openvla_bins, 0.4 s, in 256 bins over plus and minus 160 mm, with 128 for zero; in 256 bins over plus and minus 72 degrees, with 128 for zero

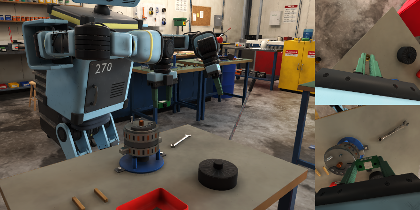R 18 -8 1033, 0 96 27, 77 -18 61, 57. L 274 -57 1164, 29 96 3, -32 13 -94, 12. Base. Camera 485, 1 -96 -27

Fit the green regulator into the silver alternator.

125 124 127 128 119 126 108 128 128 128 128 128 128 0 128 128 128
